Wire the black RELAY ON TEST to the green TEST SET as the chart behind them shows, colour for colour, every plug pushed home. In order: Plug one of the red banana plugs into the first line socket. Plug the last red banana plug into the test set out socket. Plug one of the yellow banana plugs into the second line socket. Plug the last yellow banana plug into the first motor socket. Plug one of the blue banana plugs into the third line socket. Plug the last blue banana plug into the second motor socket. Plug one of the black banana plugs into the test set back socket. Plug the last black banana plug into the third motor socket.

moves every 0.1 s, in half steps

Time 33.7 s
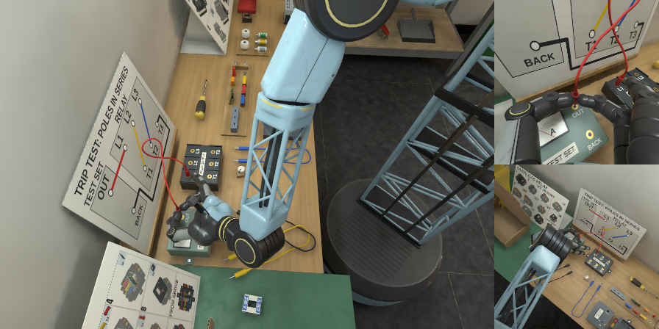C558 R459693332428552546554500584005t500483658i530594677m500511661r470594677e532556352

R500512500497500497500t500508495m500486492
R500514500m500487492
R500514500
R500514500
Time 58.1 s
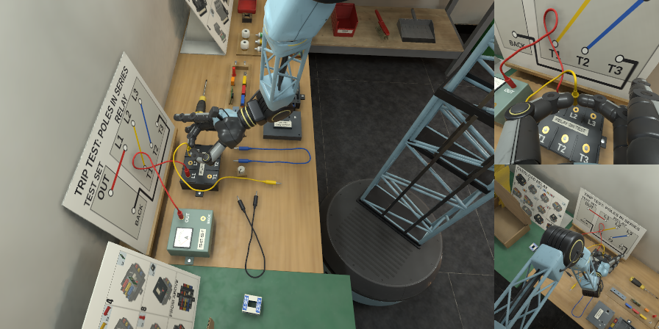C558 R460688379414545477475500597004t500483659i530605672m500511661r470595677e530546363

R482522496497512503500e503528491
R492514497e503518492
R497510497t500514491i500502498m500479485r500498500e501512503
Rt500511493i500501499m500484489r500497501e500504500
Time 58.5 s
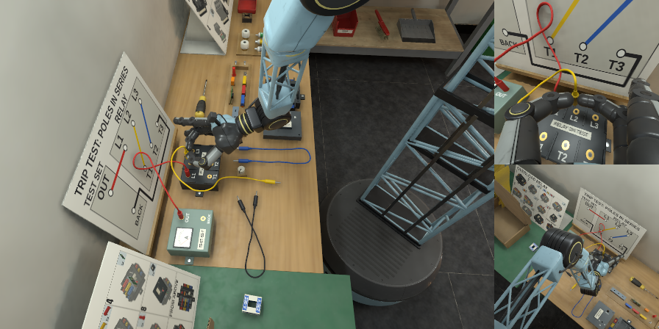C558 R459691379413544480478500597004t500483659i530603673m500511661r470593677e530550362

Rt500508495m500487492r500497501
Ri500505497r500499500
Rr500501499
R499500502500502500500
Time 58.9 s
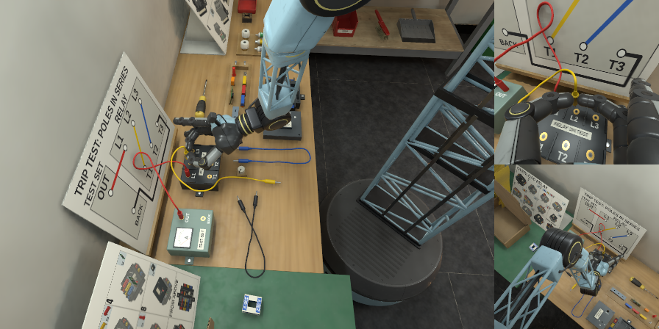C558 R459691378413544480478500597004t500483659i530605672m500511661r470592677e530550362

hold
hold
hold
R503506503i500501499r500501500
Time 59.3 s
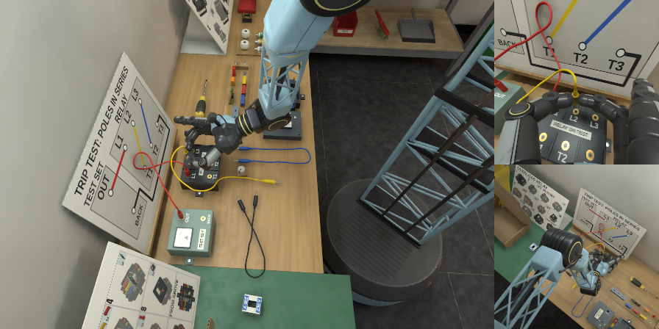C558 R458691379412544481479500598004t500483659i530606671m500511661r470593676e530550362

R504512506
R504516506498498499500
R503514505499498497500
R501512504
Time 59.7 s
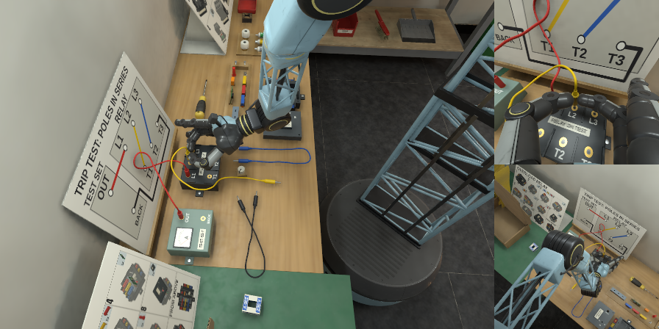C558 R459694380413545480478501597005t500483659i530603674m500511661r470594676e530552363

R499512502
R500514500
R500514500
R500514500t500509495m500486491r500501500
